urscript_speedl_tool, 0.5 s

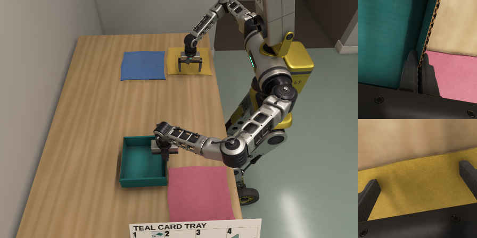R 67 1102 1242, 1 100 1, -100 1 0, 110. L -59 1051 594, 0 100 0, 100 0 4, 2. Base. Camera 1128, 0 79 61, 100 0 0

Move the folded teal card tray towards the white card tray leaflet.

speedl(in_tool([0.000, 0.000, 0.000, 0.00, 0.00, 0.00]), a=5) # right
rq_move(0) # right
speedl(in_tool([-0.113, -0.019, 0.041, 0.00, 0.00, 0.00]), a=5) # left
rq_move(255) # left
set_base([0.000, 0.000, 0.000])
